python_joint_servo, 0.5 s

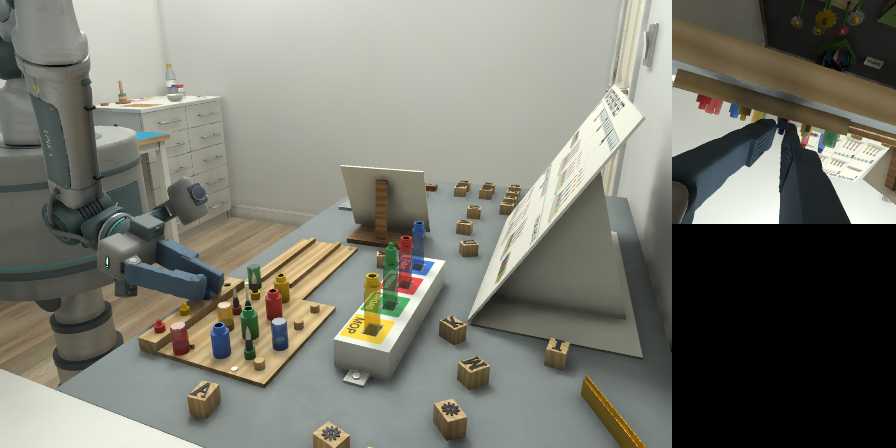R joints 32 69 136 -30 -95 -12, 504 -146 40, 96 -1 -28, 1 100 0, 11. Torso joints 250. Base. Camera 915 -613 336, -40 85 -34, 91 42 -2
arm.servo_j([0.552, 1.197, 2.370, -0.525, -1.660, -0.215])
arm.gripper.move(0.011)
torso.move(0.250)
base.move(0.000, 0.000, 0.000)

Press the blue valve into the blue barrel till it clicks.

arm.servo_j([0.487, 0.957, 2.468, -0.482, -1.540, -0.133])
arm.gripper.move(0.007)
